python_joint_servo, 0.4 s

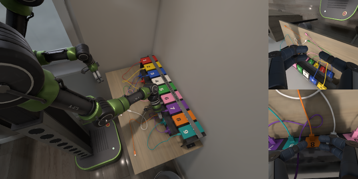R joints -20 13 63 -42 -83 -57, 551 -137 58, 22 0 -97, 0 100 0, 25, tips 0 -22 129, 12 21 130, -12 21 131. L joints -5 -46 136 -9 -79 -76, 231 157 200, 24 -52 -82, 0 84 -54, 25, tips 0 22 129, 12 -21 131, -12 -21 131. Torso joints 807. Base. Camera 254 -455 910, 20 54 -82, 94 -33 1
right.servo_j([-0.352, 0.234, 1.102, -0.732, -1.455, -1.000])
right.gripper.move(0.025)
right.move_thumb(0.000, -0.022, 0.129)
right.move_index(0.012, 0.021, 0.130)
right.move_middle(-0.012, 0.021, 0.131)
left.servo_j([-0.080, -0.811, 2.370, -0.160, -1.383, -1.332])
left.gripper.move(0.025)
left.move_thumb(0.000, 0.022, 0.129)
left.move_index(0.012, -0.021, 0.131)
left.move_middle(-0.012, -0.021, 0.131)
torso.move(0.807)
base.move(0.000, 0.000, 0.000)

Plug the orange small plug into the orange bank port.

right.servo_j([-0.392, 0.104, 1.318, -0.663, -1.712, -0.874])
right.move_thumb(0.000, -0.021, 0.129)
left.servo_j([-0.079, -0.811, 2.369, -0.160, -1.384, -1.332])
left.move_thumb(0.000, 0.021, 0.129)
